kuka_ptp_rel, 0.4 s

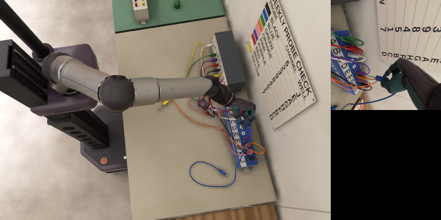R joints 41 63 44 78 54 -39 -139, 726 -265 218, 15 -74 -65, 98 20 -1, 1, tips 15 36 124, 16 59 125, 6 45 62, -10 42 56, -22 42 51. Torso joints 840. Base. Camera 422 -490 1168, 0 33 -94, 99 -14 -5

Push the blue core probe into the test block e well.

PTP_REL {A1 -2.01, A2 3.62, A3 -1.51, A4 -3.66, A5 -1.95, A6 0.64, A7 1.38}
GRIP(0.0)
